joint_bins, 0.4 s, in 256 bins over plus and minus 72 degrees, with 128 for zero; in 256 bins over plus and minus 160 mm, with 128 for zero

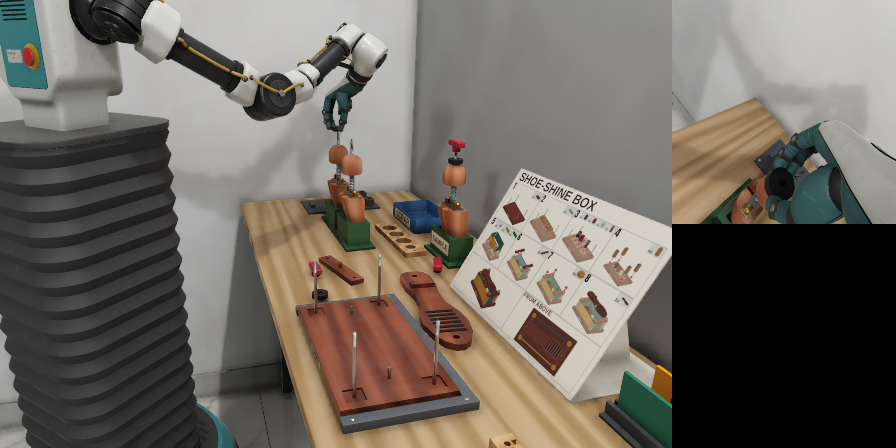R joints 50 22 69 56 -108 -59, 564 -299 304, -6 5 -100, 37 93 2, 26, tips 15 27 124, 23 68 125, 6 69 125, -10 42 56, -22 41 51. Torso joints 453. Base. Camera -699 -1090 536, 80 50 -33, 53 -85 -1

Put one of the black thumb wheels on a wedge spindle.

145 121 102 116 133 107 30 128 128 128 128 128 128 128 128 128 128 128 128 128 128 128 128 128 128 128
